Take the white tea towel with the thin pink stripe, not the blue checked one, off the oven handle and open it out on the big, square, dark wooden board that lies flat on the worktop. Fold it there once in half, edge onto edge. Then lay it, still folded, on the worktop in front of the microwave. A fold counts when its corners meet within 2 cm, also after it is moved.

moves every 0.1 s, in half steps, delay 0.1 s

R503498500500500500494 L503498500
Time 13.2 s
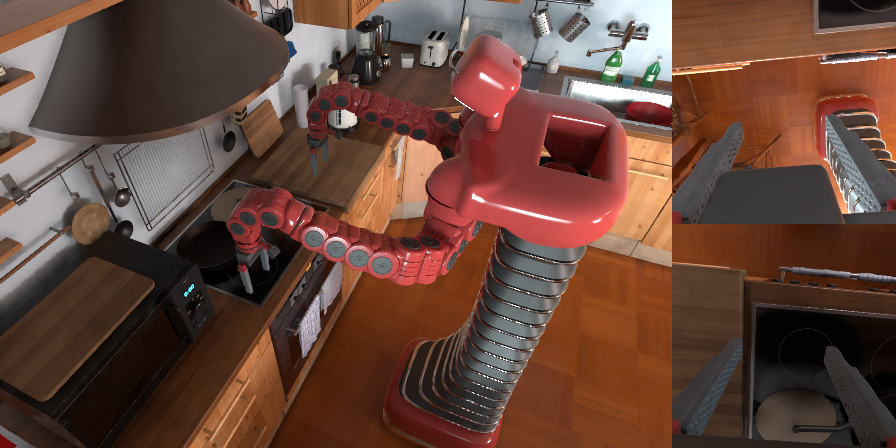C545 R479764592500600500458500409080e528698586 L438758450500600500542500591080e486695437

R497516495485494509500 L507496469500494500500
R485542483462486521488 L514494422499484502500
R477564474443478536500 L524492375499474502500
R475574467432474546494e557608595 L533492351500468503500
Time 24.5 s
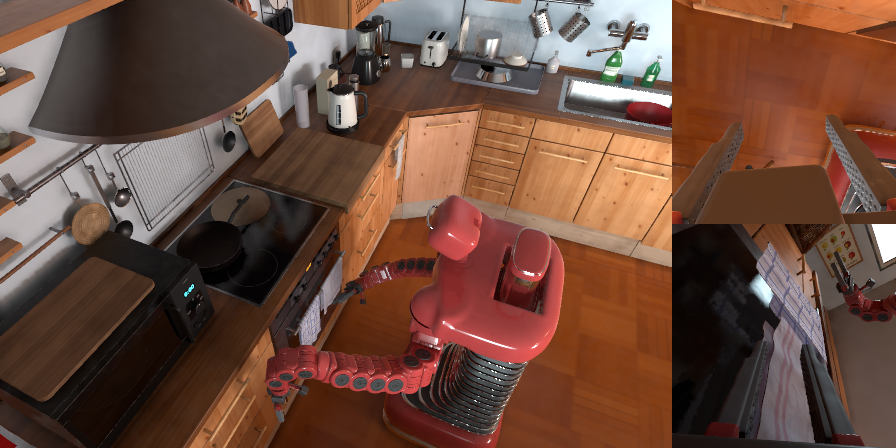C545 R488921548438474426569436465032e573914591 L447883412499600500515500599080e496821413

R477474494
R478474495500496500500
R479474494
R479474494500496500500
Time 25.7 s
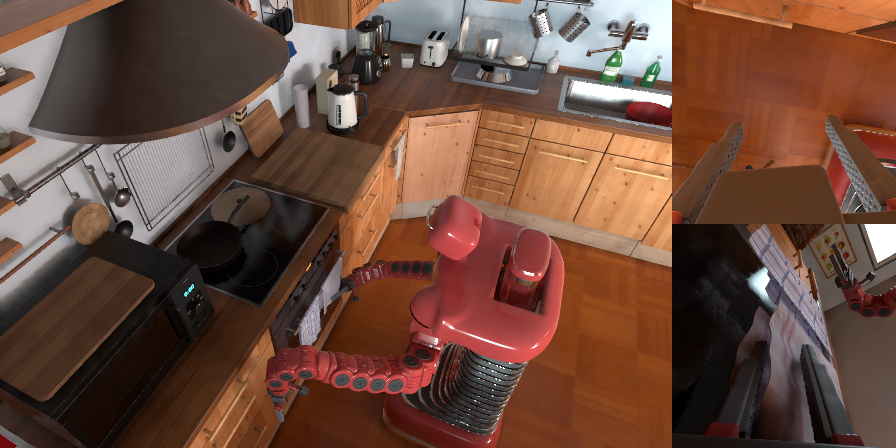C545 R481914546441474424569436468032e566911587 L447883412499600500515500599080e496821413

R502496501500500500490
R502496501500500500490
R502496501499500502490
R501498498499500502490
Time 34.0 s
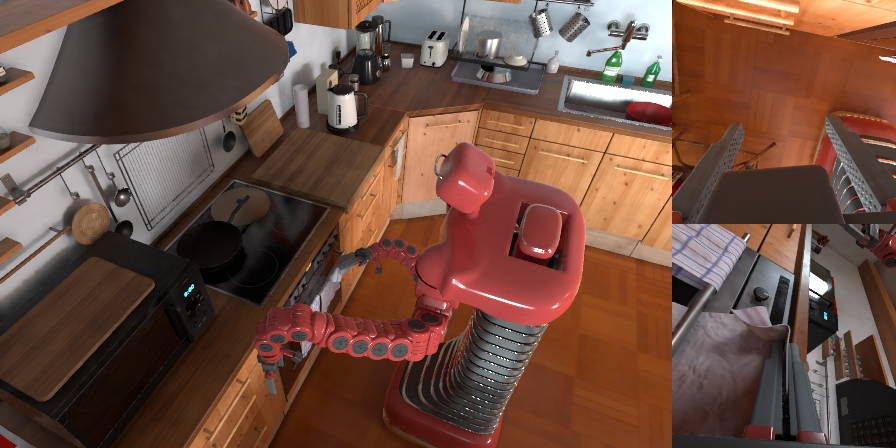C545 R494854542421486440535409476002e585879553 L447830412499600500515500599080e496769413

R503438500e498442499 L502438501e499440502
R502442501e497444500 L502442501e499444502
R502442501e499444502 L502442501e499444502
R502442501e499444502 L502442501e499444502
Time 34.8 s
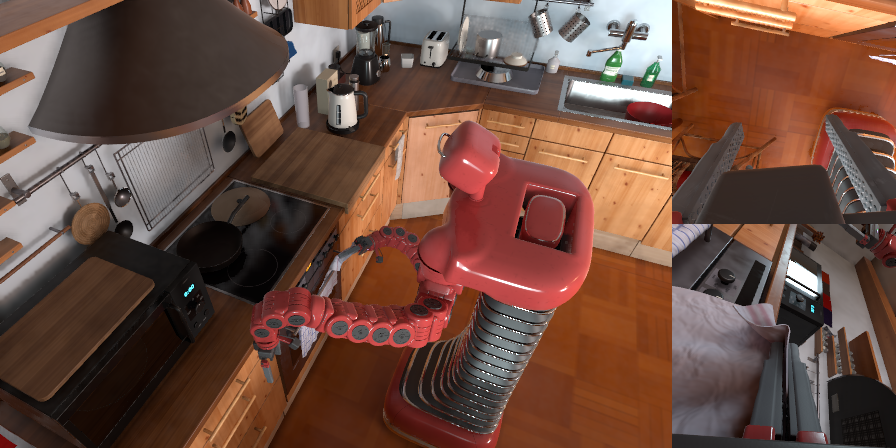C545 R494836542421486440535409476002e585861553 L447812412499600500515500599080e496751413

R504462501e501454498 L502460501e499458502
R504472501e500468500 L502472501e499470502
hold
R502490501
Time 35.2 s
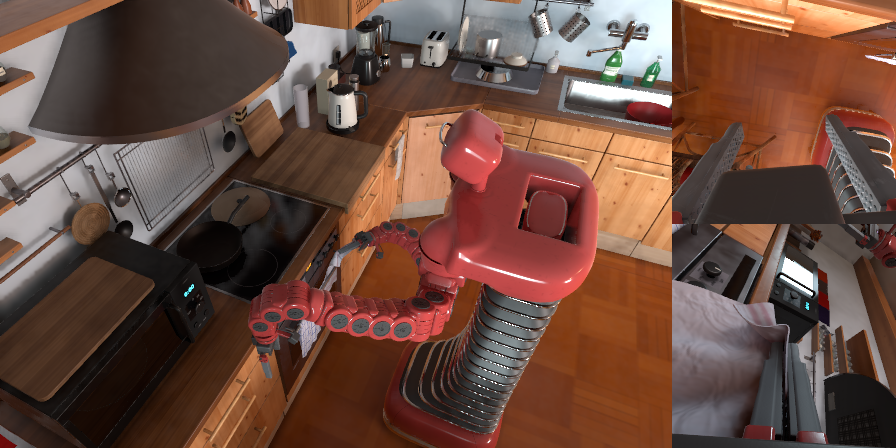C545 R494830541421486440535409476002e586854553 L447806412499600500515500599080e496744413

hold
hold
hold
R511458537497504497500
R518422576494508495500
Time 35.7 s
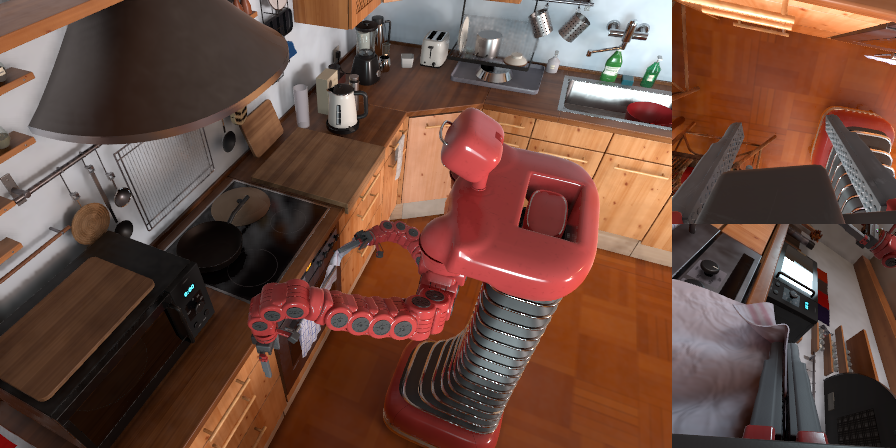C545 R494830542421486440535409476002e585853553 L447806412499600500515500599080e496743413

R526388608492514491500
R530376619489516488500
R532372619487520487500
R535370619487522487500e509444597
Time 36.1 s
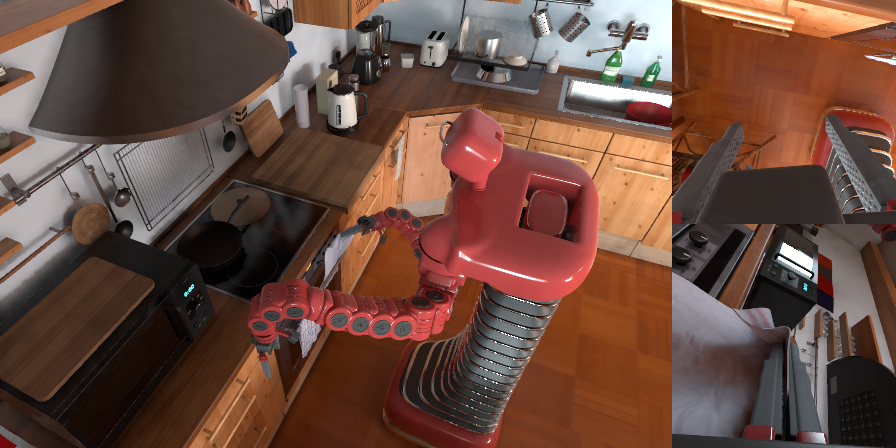C545 R497816555417488445529407477002e585848562 L447806412499600500515500599080e496743413

R537370620487526487500
R540368620486528489500
R541368618486530489500
R542368616485532490500
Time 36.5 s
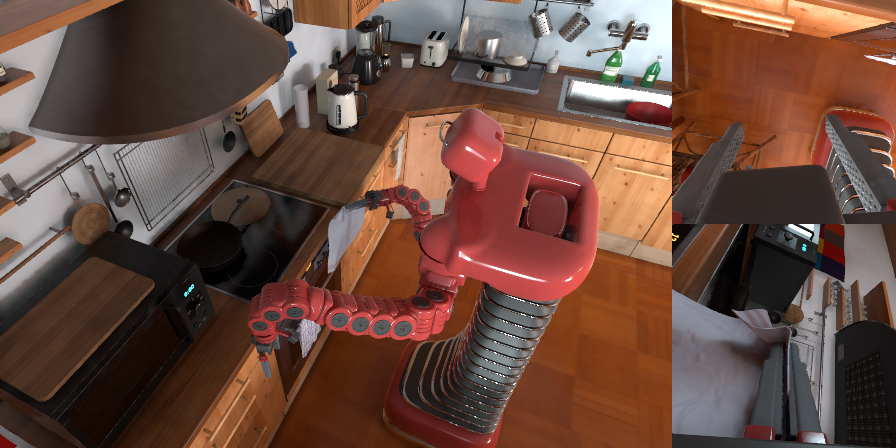C545 R502796573410491457519404480002e586838578 L447806412499600500515500599080e496743413

R545368616485534490500
R545366616482536491500e534396607
R545366619482538491500
R544368620481540492500
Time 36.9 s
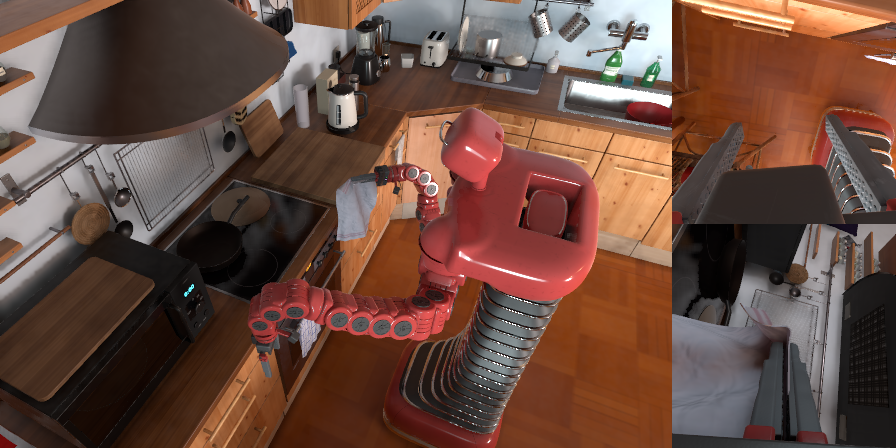C545 R509776592404494474510402485002e590824594 L447806412499600500515500599080e496743413

R541368621482544493500
R537368625481546495500 L503496500
R528372631480548496500
R517376638478550498500e522364564
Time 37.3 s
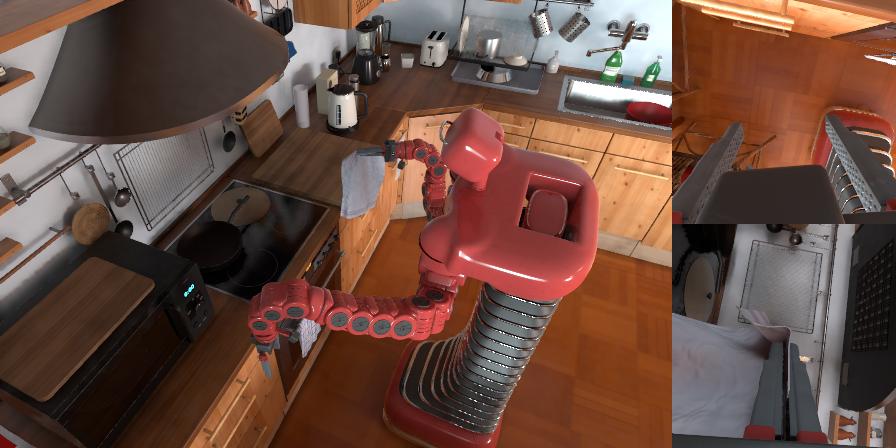C545 R515756610400498496502400493002e596805610 L447805412499600500515500599080e496743413

R495388646477552500500e501374552 Le499498502
R475402652477552500500
R455424657476552501500
R442446661473552501500
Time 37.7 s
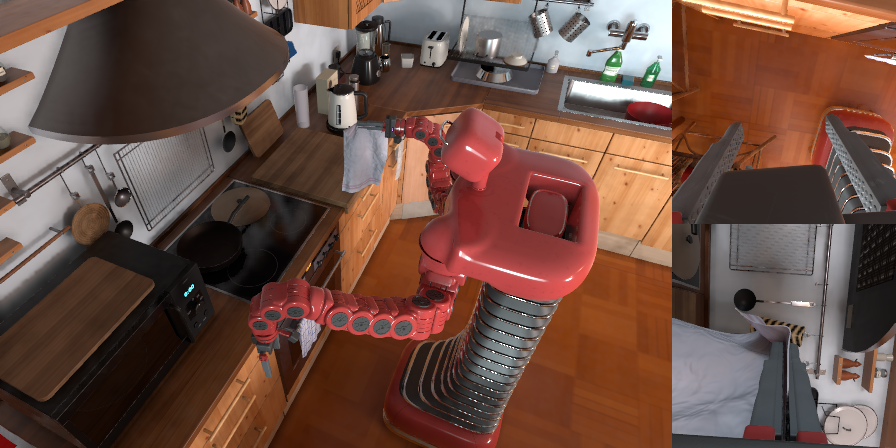C545 R515739632402501521500400504002e597785619 L447805412499600500515500599080e496743413

R432470664472554503500
R428484665472556503500
R424500665472562506500
R428508655474564507500
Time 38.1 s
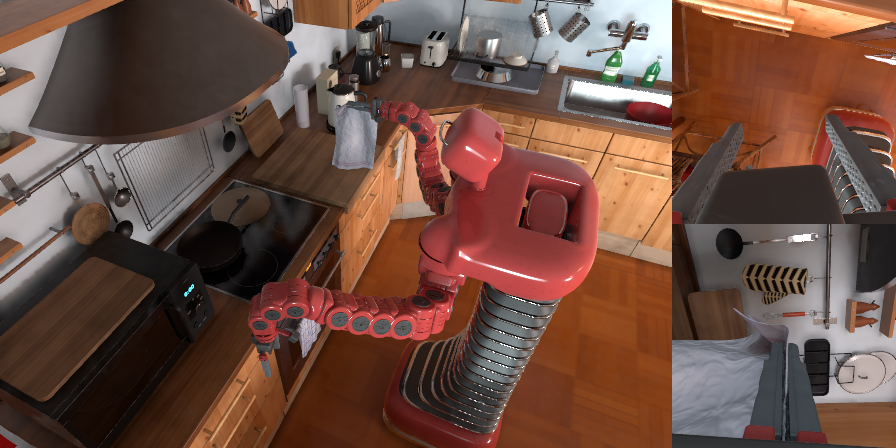C545 R505732658411506546503402519002e584774621 L447805412499600500515500599080e496743413

R446516611481550505500
hold
hold
R499506507
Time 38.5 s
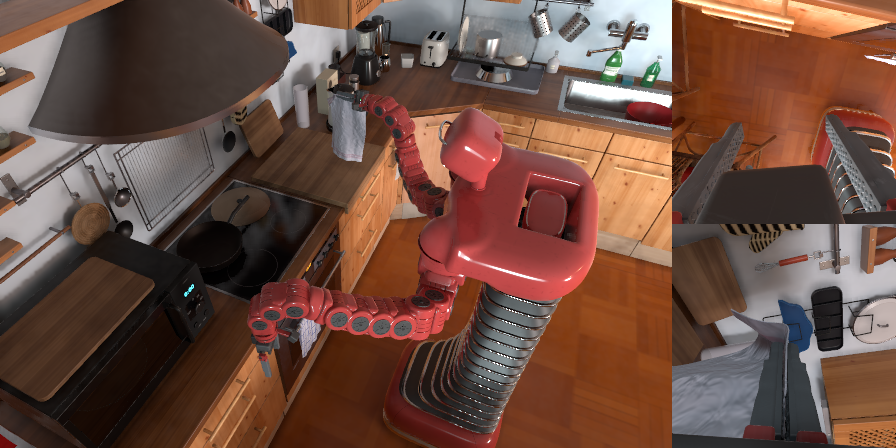C545 R496733678426510567513405528002e565769616 L446805412499600500515500599080e496743413

L504496501
hold
R498500499 L502498501
hold
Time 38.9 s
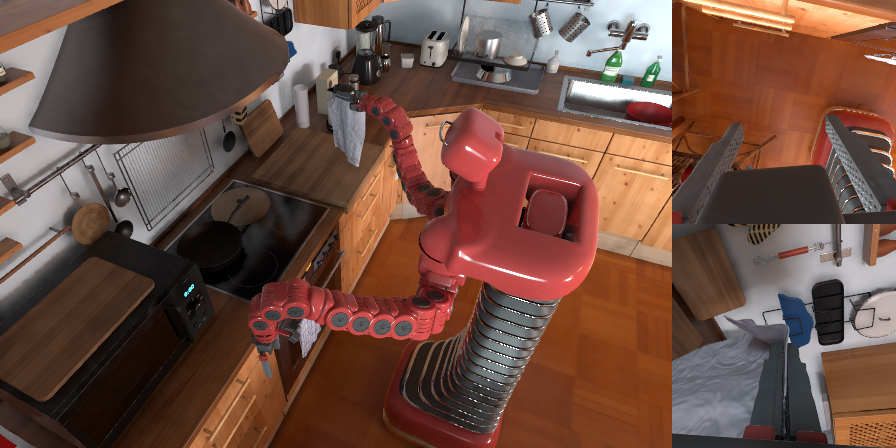C545 R495733679428510569513405528002e563769615 L447805412499600500515500599080e496743413

hold
hold
hold
hold
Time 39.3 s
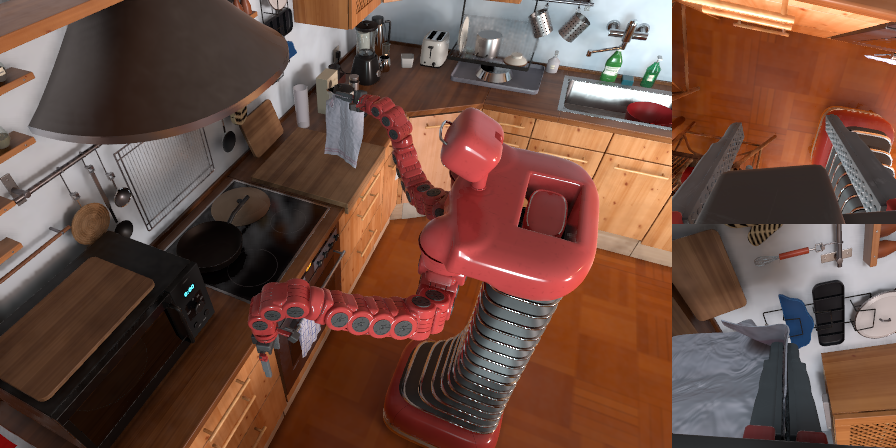C545 R495734679428510568513405528002e563769615 L447805412499600500515500599080e496743413

hold
hold
hold
hold
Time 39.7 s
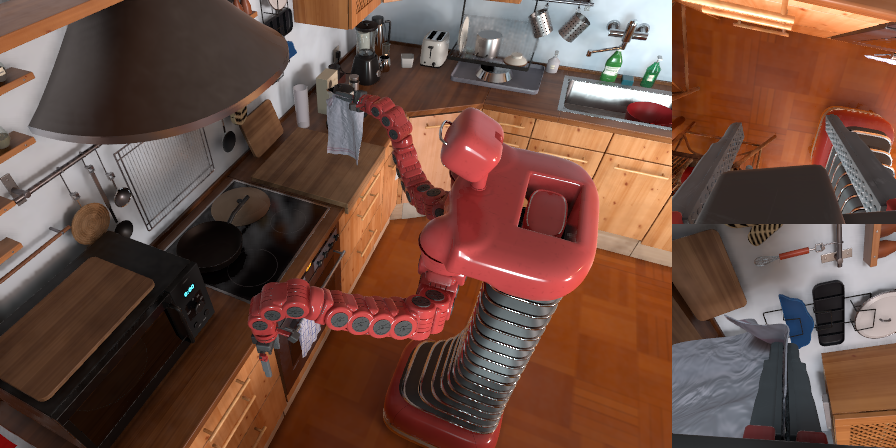C545 R495734679428510568513405528002e563769615 L447805412499600500515500599080e496743413

hold
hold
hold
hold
